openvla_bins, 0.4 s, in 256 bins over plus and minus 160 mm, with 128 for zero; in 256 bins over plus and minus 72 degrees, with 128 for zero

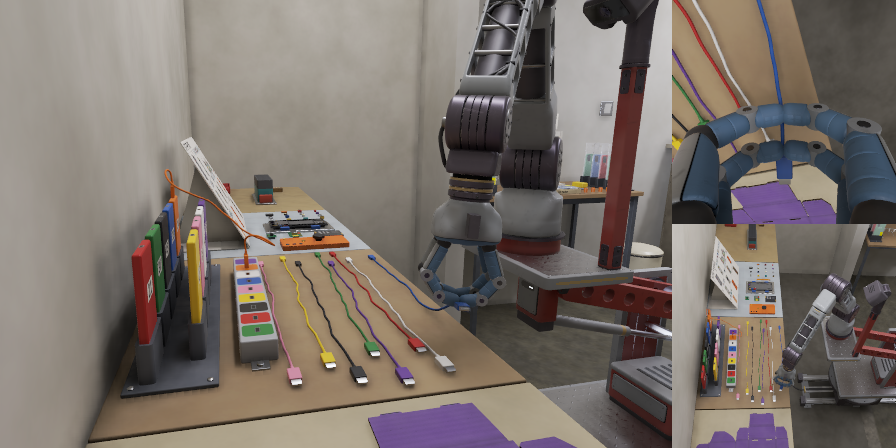R 172 113 675, -8 98 16, 99 9 -7, 0, tips 18 -6 131, 18 5 132, -18 7 131, -18 -8 130. Base. Camera 310, 0 -98 -21

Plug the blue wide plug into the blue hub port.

96 95 149 94 196 142 0 128 129 127 128 126 127 128 127 127 128 129 127 128 128 128
